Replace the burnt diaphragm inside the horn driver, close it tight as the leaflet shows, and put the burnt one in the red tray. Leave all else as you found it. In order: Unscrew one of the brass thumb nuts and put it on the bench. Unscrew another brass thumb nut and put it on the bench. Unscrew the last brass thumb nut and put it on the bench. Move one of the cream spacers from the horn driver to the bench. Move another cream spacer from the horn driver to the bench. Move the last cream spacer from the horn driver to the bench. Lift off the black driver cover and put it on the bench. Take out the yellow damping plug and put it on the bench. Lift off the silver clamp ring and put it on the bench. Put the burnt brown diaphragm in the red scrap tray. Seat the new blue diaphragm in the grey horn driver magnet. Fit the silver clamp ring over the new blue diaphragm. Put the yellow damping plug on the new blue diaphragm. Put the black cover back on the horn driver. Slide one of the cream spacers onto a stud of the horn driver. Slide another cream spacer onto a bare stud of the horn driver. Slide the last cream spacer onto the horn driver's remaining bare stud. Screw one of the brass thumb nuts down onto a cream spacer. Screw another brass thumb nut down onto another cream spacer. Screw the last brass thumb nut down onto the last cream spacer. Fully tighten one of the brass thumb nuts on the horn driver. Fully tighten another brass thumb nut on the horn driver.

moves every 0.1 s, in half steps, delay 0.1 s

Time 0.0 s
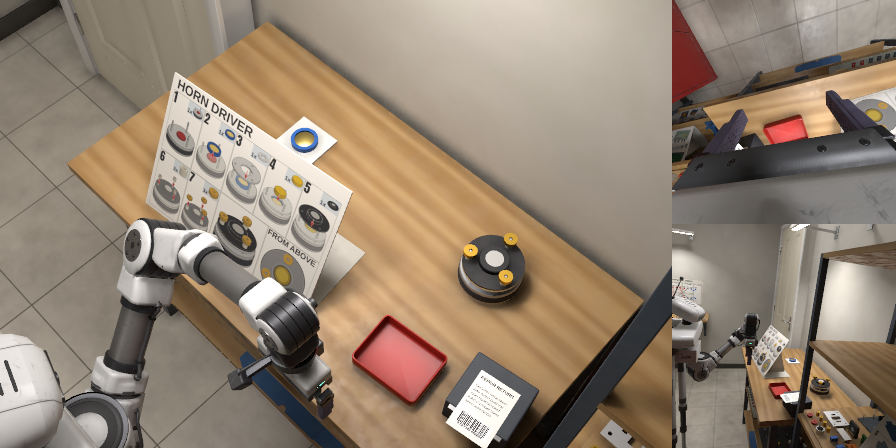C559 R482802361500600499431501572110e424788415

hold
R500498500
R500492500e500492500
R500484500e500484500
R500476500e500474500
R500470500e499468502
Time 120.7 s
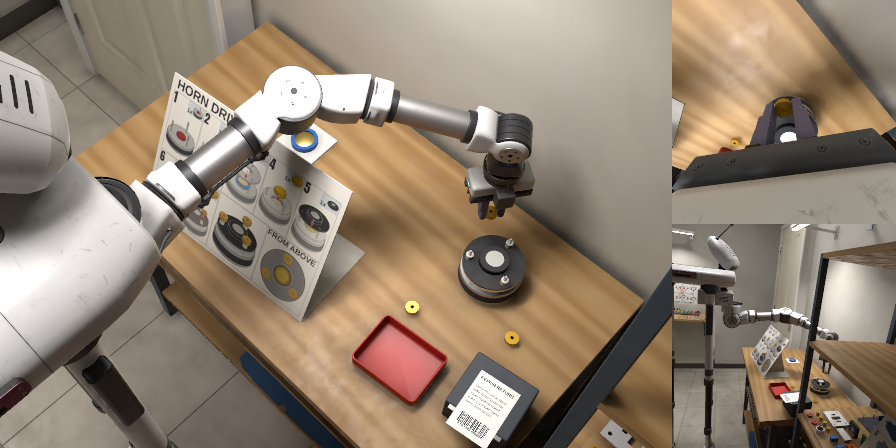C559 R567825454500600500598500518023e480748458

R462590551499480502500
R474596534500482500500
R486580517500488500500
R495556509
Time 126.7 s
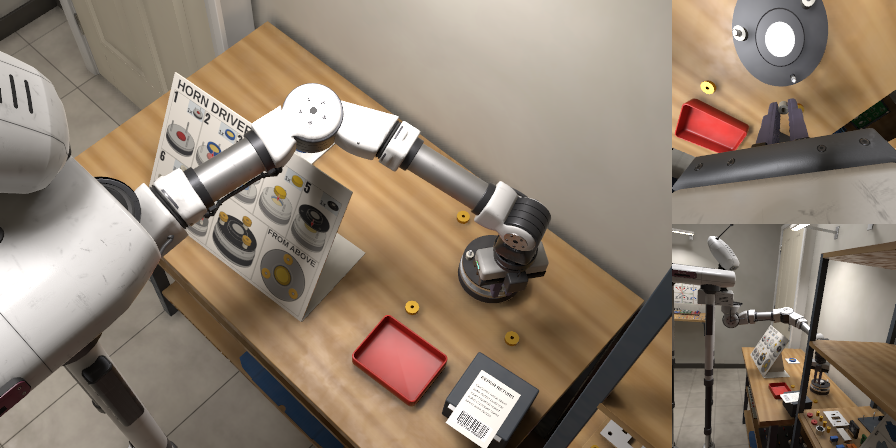C559 R568827410500600500599500512013e488745447

R476588450500546500500
R484590465498538499500
R491574482498524499500
R496550492500512500500
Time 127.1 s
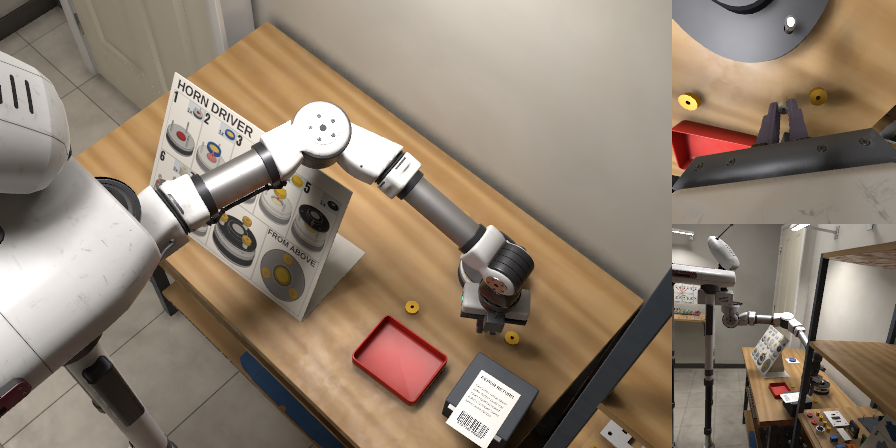C559 R564844401500600500598500483013e491753445

R500524500
hold
hold
R500502500500500500512
hold
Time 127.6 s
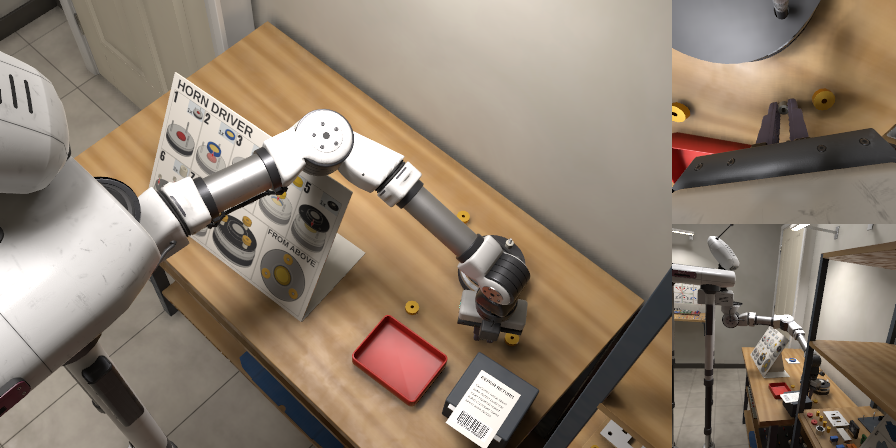C559 R564848401500600500598500479013e492757444

hold
hold
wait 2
R499490502
R499474502
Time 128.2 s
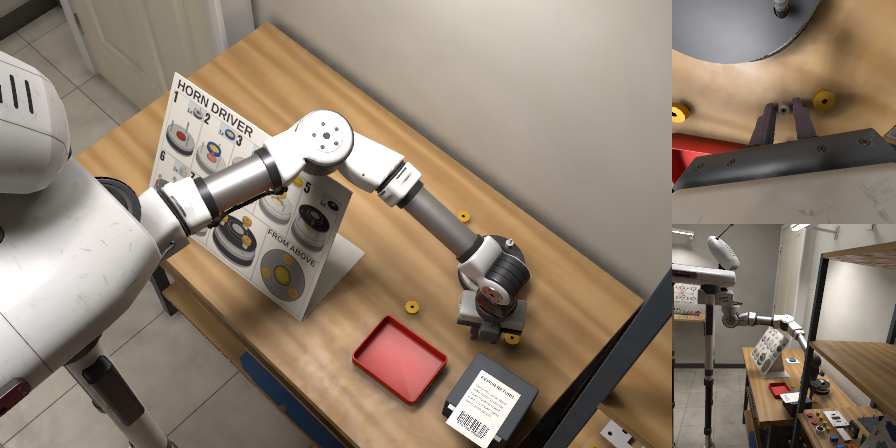C559 R563849401500600500598500479025e491756444

R494450506500502500500
R484428516500508500500
R482414534500514500500
R487412553500522500500
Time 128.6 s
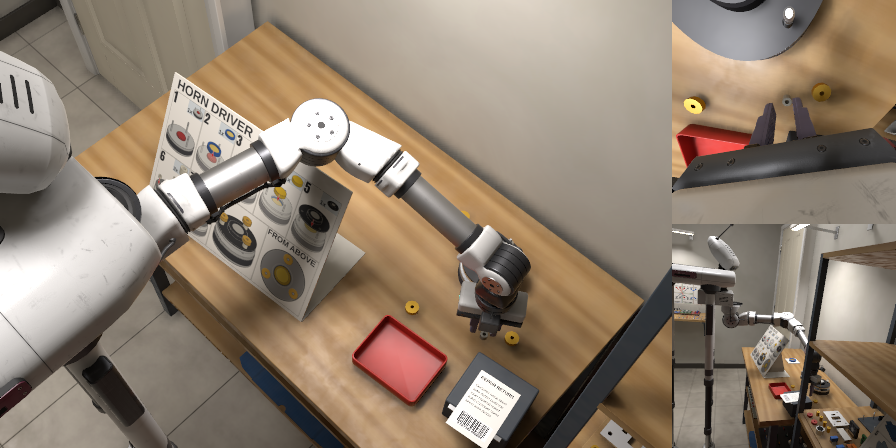C559 R562837403500600500597500476025e488748448

R498422571499528502500
R509434587499532502500
R523452596499534502500
R532470601500534500500
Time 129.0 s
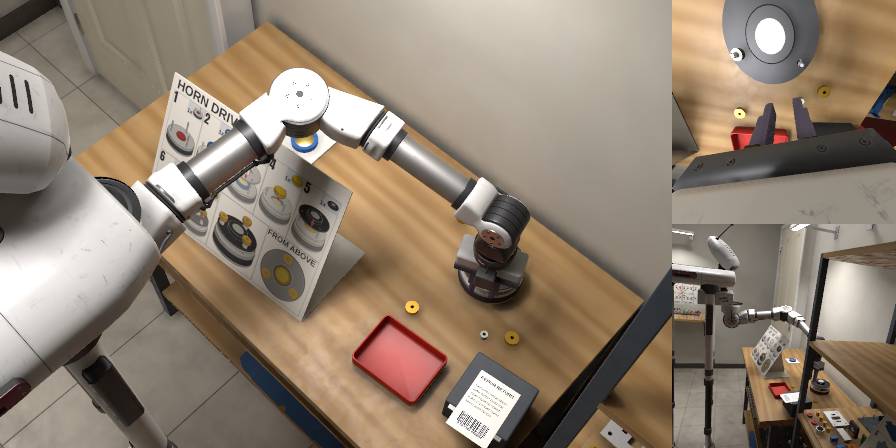C559 R561823415500600500592500460025e482743454

R544490597500532500500
R554510591502530501500
R556524567502526501500
R548530535502518501500
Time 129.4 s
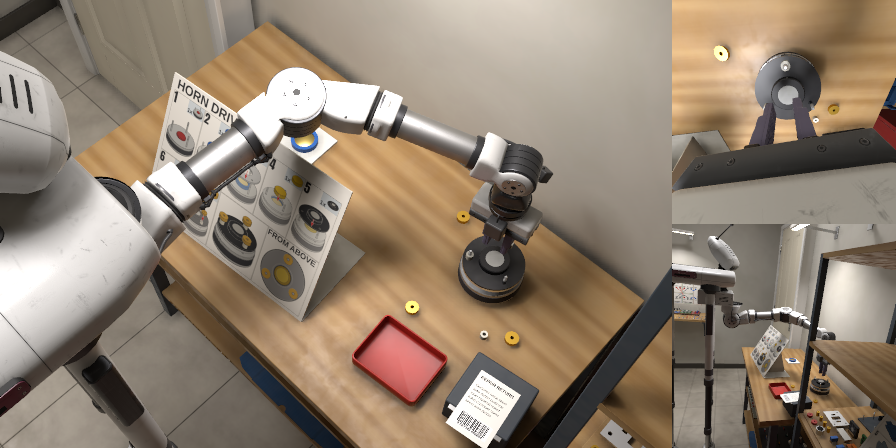C559 R571821437500600499579500438025e485749452

R532524511501510498500
R516512501
R504504501
hold
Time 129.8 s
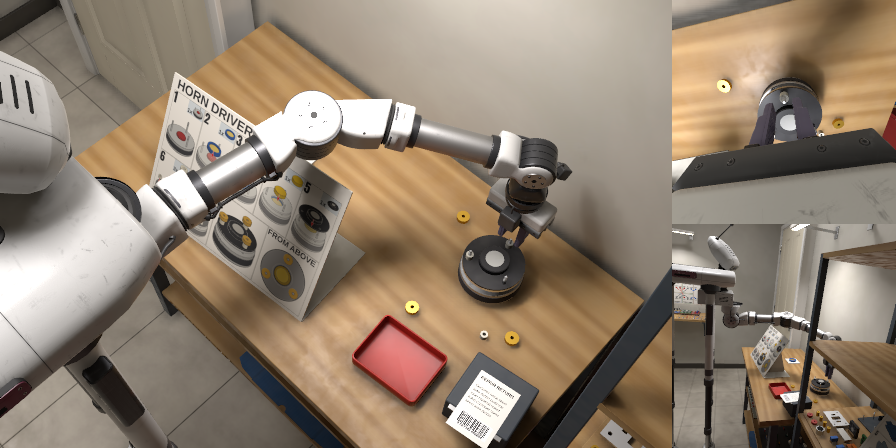C559 R577825440500600499575500433025e488752449

hold
R502510501
R502522501
R502530501
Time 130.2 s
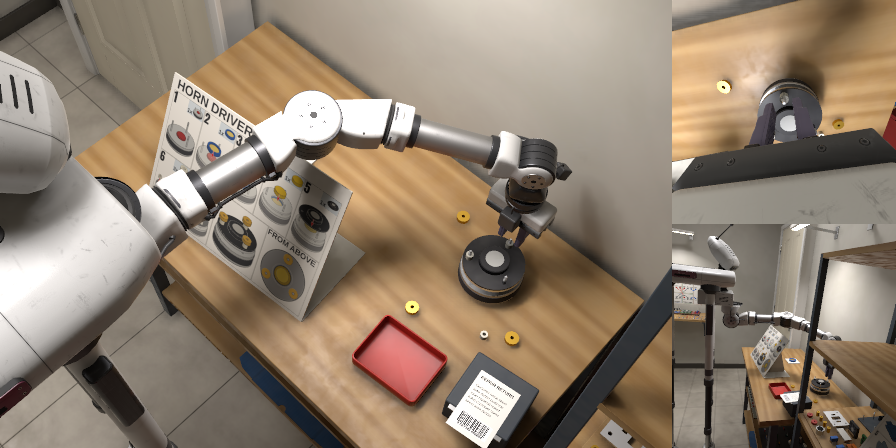C559 R577826440500600500575499434025e488753449

R501530498502502501500
R501524498
R501518498500500500484
hold
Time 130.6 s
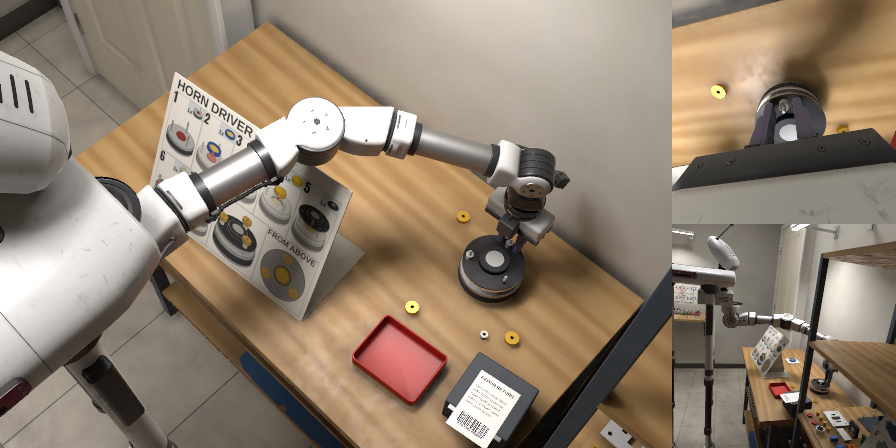C559 R577832440500600500574500433025e489756448

R499504502
hold
hold
hold
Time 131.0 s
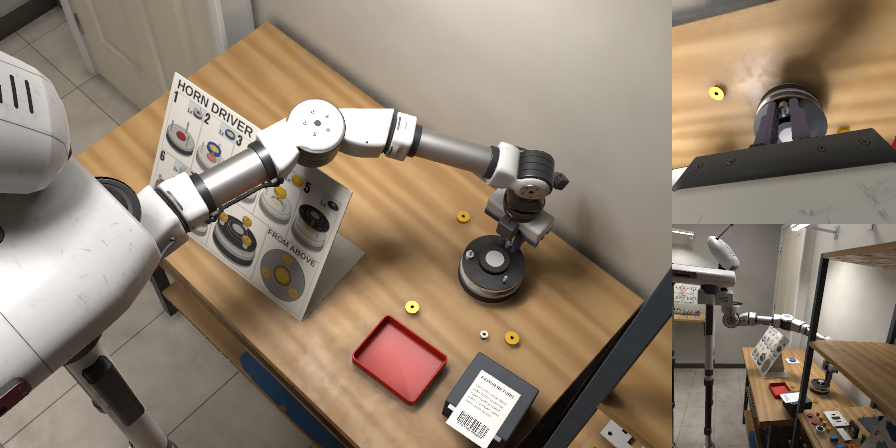C559 R577832440500600500575500433013e489756448

R500498500
R500486500
R501472498
R501462498
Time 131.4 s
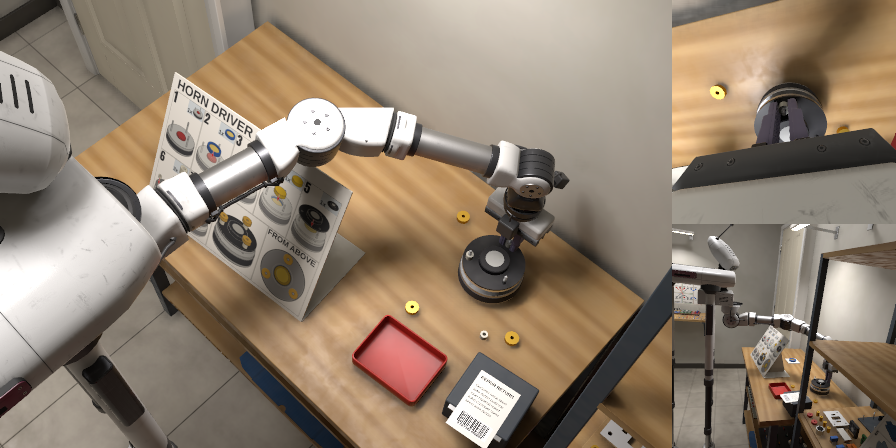C559 R577830440500600500575500433012e488755449

R497460501
R487462515
R473466531
R450484555
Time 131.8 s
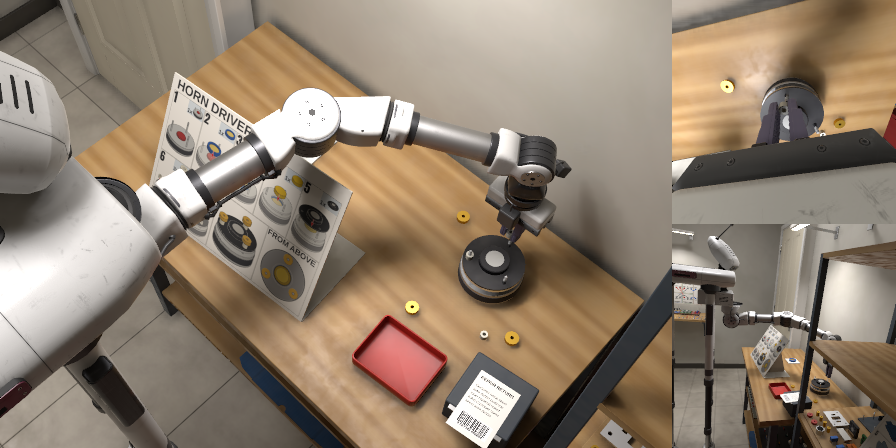C559 R574822443500600500575500433012e485750452

R434506573
R425528583499506502500
R425542581499514502500
R431558576499532502500
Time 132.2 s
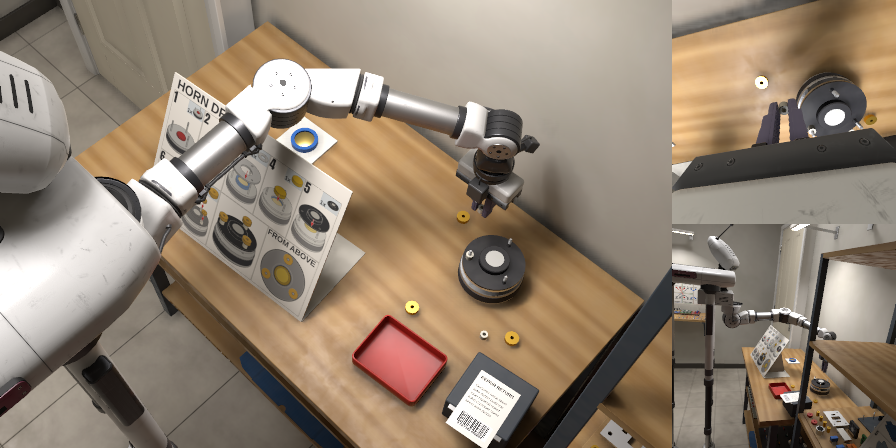C559 R561826458500600500572500430012e472749465

R437568570499550502500
R450582557499562502500
R460588544500560500500
R477574524500542500500
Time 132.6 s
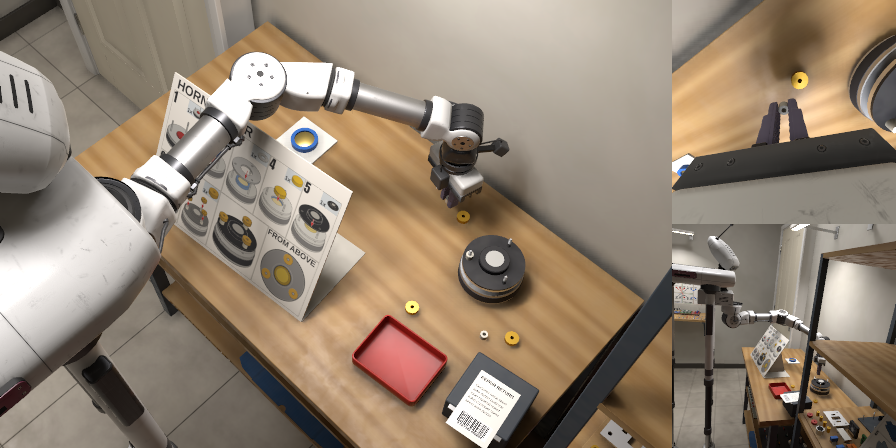C559 R551839469500600500545500411012e465755471

R491552510500522500500
R499526502
hold
hold
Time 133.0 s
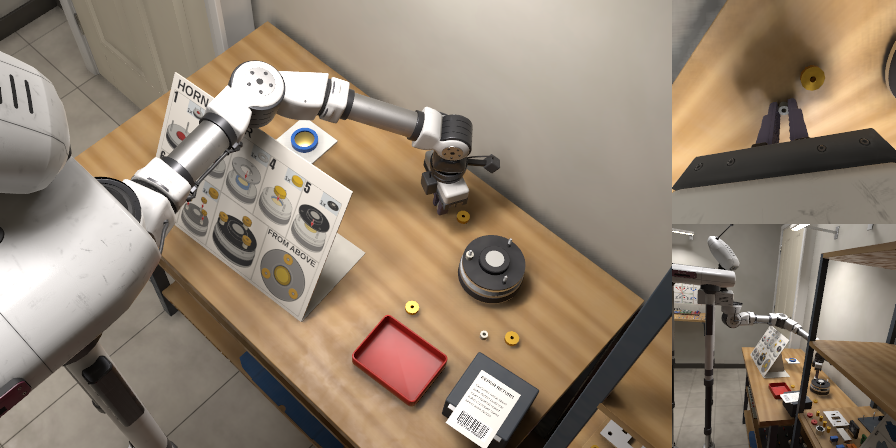C559 R549848471500600500531500405013e463761473

R500502500500500500512
hold
hold
hold
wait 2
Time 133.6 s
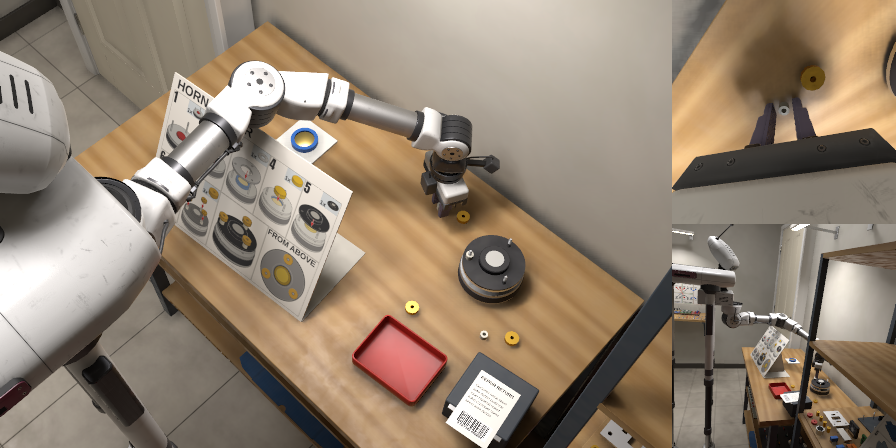C559 R549849471500600500531500405025e463761473

R502490501
R502472501
R503444490501504498500
R505422472500510500500
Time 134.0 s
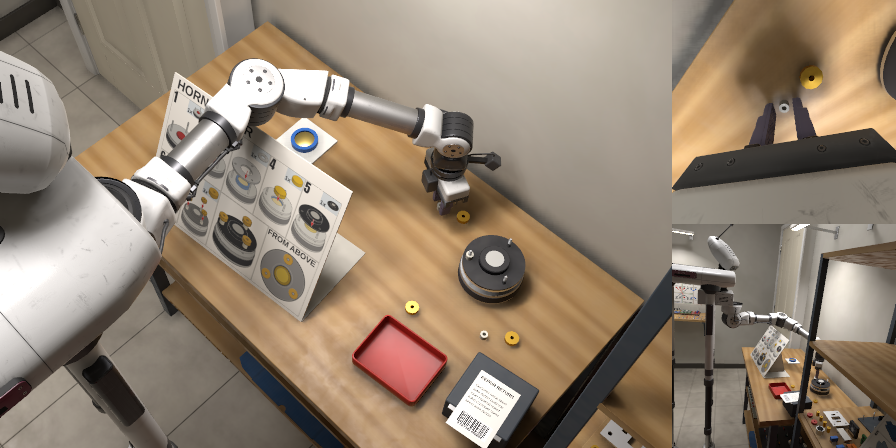C559 R549845471500600500531500405025e463760473

R512412449500520500500
R519420428500530500500
R522434413500536500500
R523448402499540502500
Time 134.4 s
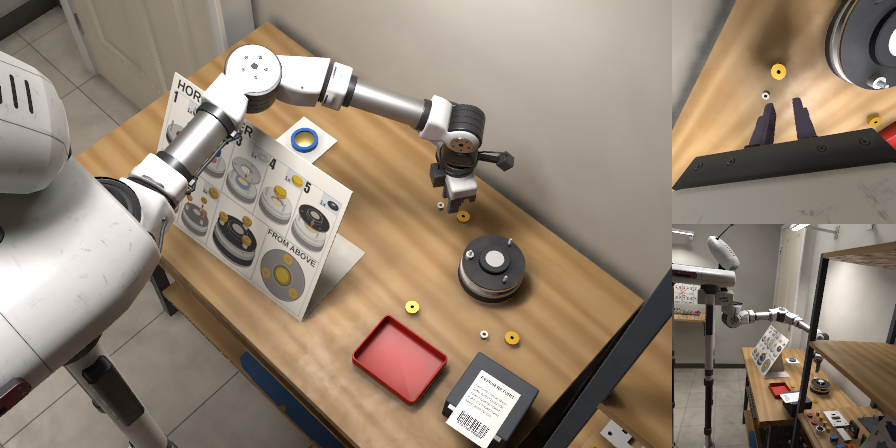C559 R552827458501600500512500401025e464749471

R525464397499540502500
R526480395499538502500
R522498413500532500500
R515516440500524500500
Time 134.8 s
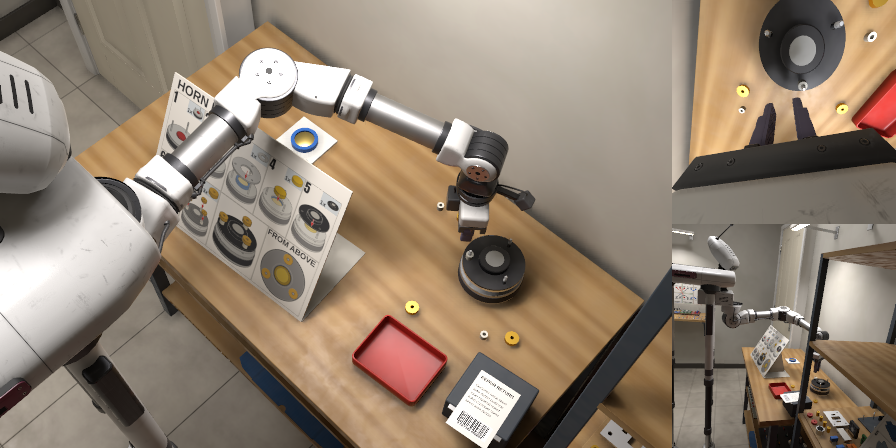C559 R557822438500600500486500401025e472747465

R506522468500514500500
hold
R501504498
hold
